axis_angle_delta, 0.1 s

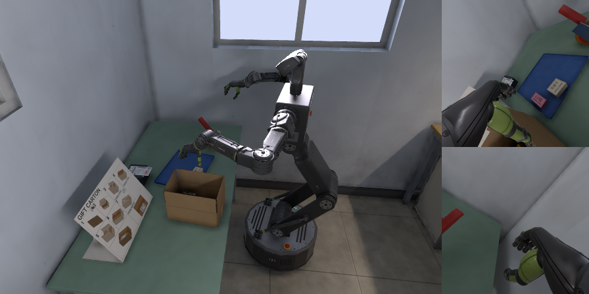R 477 -285 296, 37 1 -93, 93 0 37, 50, tips 15 14 125, 21 80 126, 4 79 125, -12 80 122, -27 81 110. L 461 403 237, 9 3 -100, -93 37 -8, 90, tips 15 5 125, 21 -99 126, 4 -99 125, -13 -100 121, -28 -98 105. Base. Camera -111 1527 1177, 28 -77 -57, -94 -33 -1

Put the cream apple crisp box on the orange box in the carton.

right position: 0.0 0.0 0.0; rotation: 0.96 0.15 0.23 0.1; gripper: 5.0; thumb: 0.0 0.0 0.0; index: 0.0 0.0 0.0; middle: 0.0 0.1 0.0; ring: 0.0 0.0 0.0
left position: 0.4 -4.4 0.0; rotation: 0.14 0.13 -0.98 8.6; gripper: 8.9; thumb: 0.0 -0.1 0.0; middle: 0.0 0.0 0.0; ring: 0.0 0.0 0.0; little: 0.0 -0.1 0.0
base: 0.0 0.0 0.0
